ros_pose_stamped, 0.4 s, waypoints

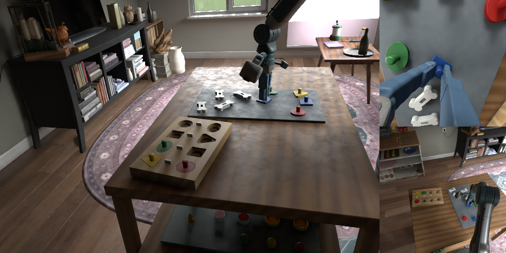R 557 -237 33, 1 7 -100, 19 98 7, 15. Base. Camera 483 920 529, 29 -83 -47, -96 -28 -8
pose: {position: {x: 0.5573, y: -0.2370, z: 0.0328}, orientation: {x: 0.096, y: 0.995, z: 0.035, w: 0.003}}
gripper: {position: 0.0153}
base: {forward: 0.0000, left: 0.0000, turn_left: 0.000}

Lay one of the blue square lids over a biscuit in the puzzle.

pose: {position: {x: 0.5566, y: -0.2374, z: 0.0430}, orientation: {x: 0.096, y: 0.995, z: 0.035, w: 0.004}}
gripper: {position: 0.0124}
base: {forward: 0.0001, left: 0.0001, turn_left: 0.000}
